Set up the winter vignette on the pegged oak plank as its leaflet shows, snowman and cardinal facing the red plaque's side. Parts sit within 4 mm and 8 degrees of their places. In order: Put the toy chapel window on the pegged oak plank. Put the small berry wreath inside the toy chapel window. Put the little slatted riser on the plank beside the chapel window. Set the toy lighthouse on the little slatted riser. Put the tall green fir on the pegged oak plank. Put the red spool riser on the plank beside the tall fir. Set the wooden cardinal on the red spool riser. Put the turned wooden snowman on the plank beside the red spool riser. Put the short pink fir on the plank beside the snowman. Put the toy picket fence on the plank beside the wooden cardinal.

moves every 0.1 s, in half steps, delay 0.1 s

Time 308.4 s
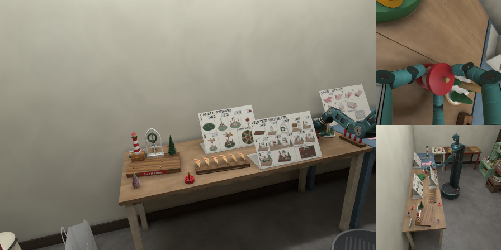C521 R719684627522573565594466507044t500469651i526515651m474515651e726638525

Rt500503501i499499502m501499502
Rt500505500i496498500m503498501
Rt500505500
Rt500505500i495497500m504497500
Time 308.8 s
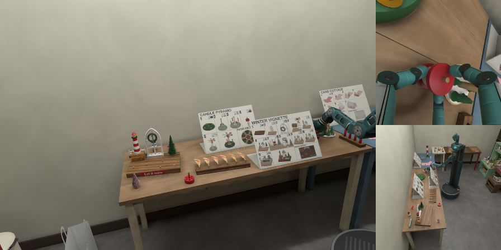C521 R719684627522573565594466507039t500473652i524514653m476514653e726638525

Rt500499500i499500500m505497500
Rt500504498i494496497m507496497
Rt500506497i492495496m508496496
Rm506497497
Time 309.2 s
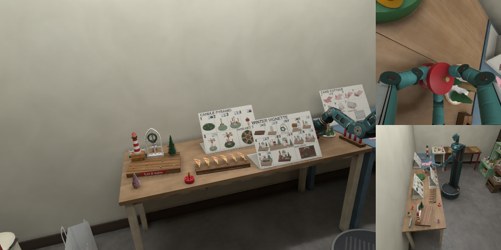C521 R719684627522573565594466507036t500474652i523513652m478513653e726638524

Ri494496498
hold
hold
R500474502
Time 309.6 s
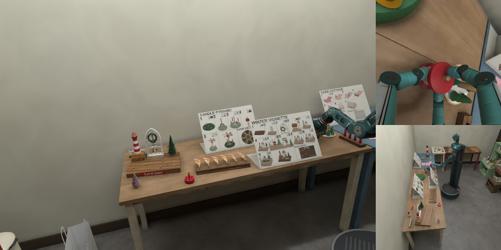C521 R719684627522573565594466507033t500475652i522513652m478512652e726638524

R501442506500498500500
R499408514504496500500i496497498m506496497
R500390518510494501500t500506498i495496498m507495497
R500382522514490501500t500507497i494495497m508495496
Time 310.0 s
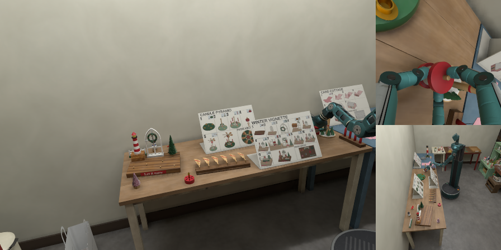C521 R719670629521571567594466508032t500476652i521512652m479512652e726636527

R500382524516488500500t500508497i492495496m508494496
R498384524518488502500t500509497i491494496m510494496
R500384526520486502500t500509497i490493496m510493496
R499384526522484502500t500510496i489493495m511492495
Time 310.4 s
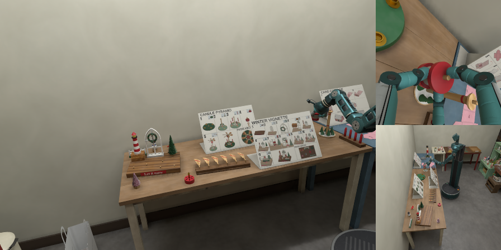C521 R719648633515564575593466511031t500476651i521512651m479512651e727633532

R496384522524484502500t500511496i489492495m513492494
R487384515524484504500t500512495i488491493m514491493
R478386506522482504500i488491493m513491493
R463392492522482504500t500507497i493494496m508494496
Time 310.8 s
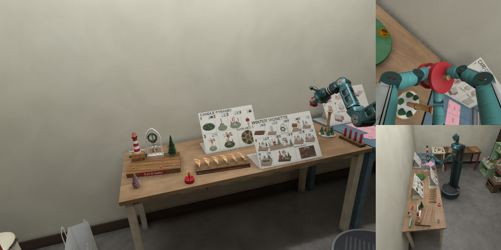C521 R717619638502549587592465517031t500477652i520512651m479512652e730625539

R448400477522482504500i493494497m508494496
R430418461520482504500i493494497m508493496
R421434447519480506500t500508497i493494497m508493496
R413452436519480506500i493494496m508493496
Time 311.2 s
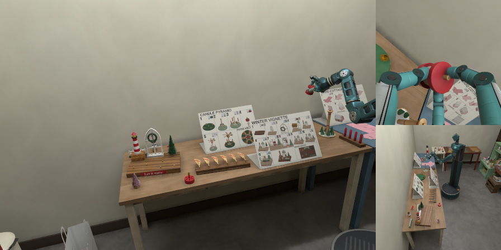C521 R704599632489534593590465524031t500476652i520512651m479512652e726624540

R413466430517480504500i492493496m509493496
R411478426513480505500t500510496i490492495m511492495
R412486424511482505500t500511496i489491495m512491494
R412496420508482503500t500510496i490492495m510491495
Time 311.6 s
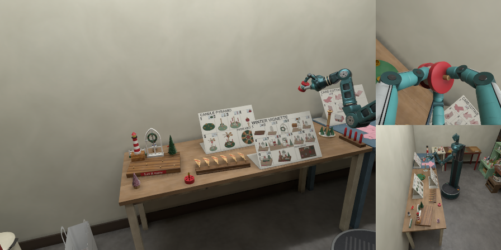C521 R685592617474523594588465533031t500476652i520512651m479512652e719630534

R414502420506480503500t500508497i493494496m508493496
R416510418502480502500i493494496m508493496
R422518415500482500500i492493496m509492496
R427528413498482498500i493493497m508493496
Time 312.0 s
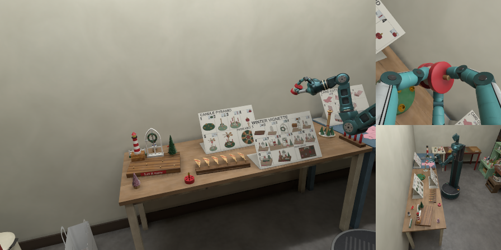C521 R667593599461520590583465543031t500476652i520512651m479512652e711635526

R433536410496482496500i493493497m508492496
R441544407493484495500i493493497m508492496
R447552409491484495500i493493496m508492496
R455562408491484493500i493493496m508492496
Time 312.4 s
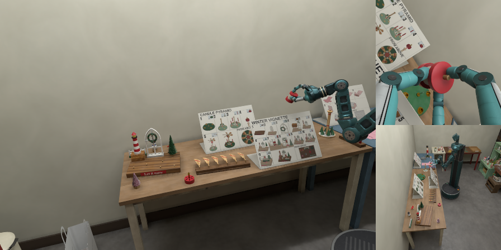C521 R653601580451524584576464554031t500476652i520512652m479512652e707642514

R463568409491486491500i493493496m508492496
R469572411489486491500i493493496m508492496
R474574414489486491500i493493496m508492496
R480580416489486489500i493493497m507492496
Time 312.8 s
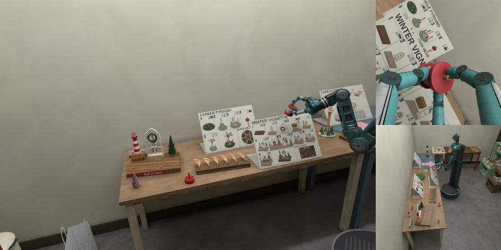C521 R645617560445533577568464564031t500476652i520512652m479512652e709649498

R486584417491488489500i493493497m507492496
R492586420491488489500i494493497m507492496
R494588420491490489500i494493496m507492496
R499590422491490489500i494493496m507492496
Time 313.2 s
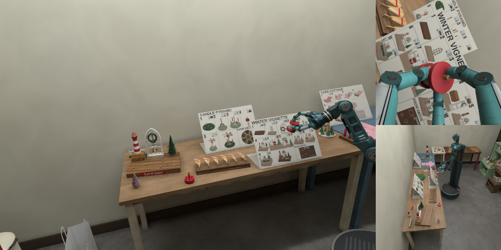C521 R642635543442543569559464572031t500476652i520512652m479512652e719653483

R501590426493490491500i494493496m507492496
R504580435493492493500i494493497m507492497
R505566447495494494500i494493497m507492496
R503540470i494493497m507492496
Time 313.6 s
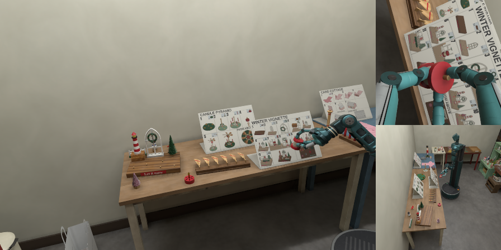C521 R642653527441550563552464577031t500476652i521512651m479512652e732654472

R501514488i494493497m507492496
R500502498i494493497m507492497
R500500500498500498500i494493497m507492497
Rt500509497i494493497m507492497
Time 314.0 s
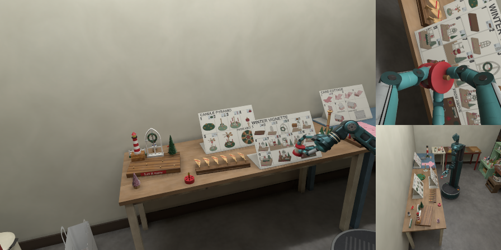C521 R642657525441550563551464578031t500476652i521512651m479512652e734654471

Ri494493497m507492496
Ri494493497m507492496 B501500501
Rt500509496i494493497m507492496 B504500505
Ri494493497m507492496 B511500513
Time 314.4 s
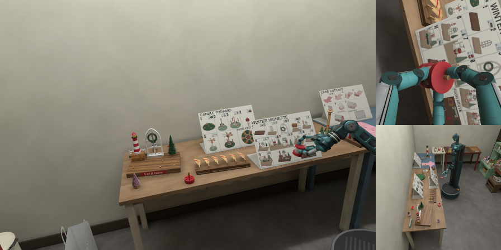C521 R642656524441551562551464578031t500477652i521512651m479512652e733654472

R498500502i494493497m507492496 B519500522
R496502502500500500500i494493497m507492496 B528500528
Ri494493497m507492496 B535501534
R496502500i494493497m507492496 B541501543
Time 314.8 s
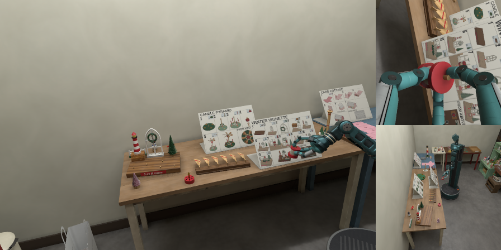C521 R629656519435551556543464583031t500477652i521512651m479512652e723654476

Ri494493497m507491496 B547501550
Ri494493497m507491496 B552501558
Ri494493497m507491496 B556502566
Ri494493497m507491496 B559503573
